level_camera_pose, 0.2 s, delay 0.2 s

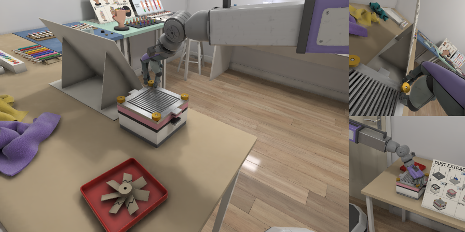R -65 340 672, 1 100 0, -69 1 73, 26, tips 14 28 121, 24 67 124, 6 69 123, -8 29 69, -17 31 59. Base. Camera 1216, 3 58 81, 100 -5 0
R484585418501600500431501573026t500500500i500500500m500500500r500500500l500500500 B500500500

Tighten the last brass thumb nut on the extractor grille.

R484585418500600500413500550035t501494500i499504500m500502500r499502507l499501511
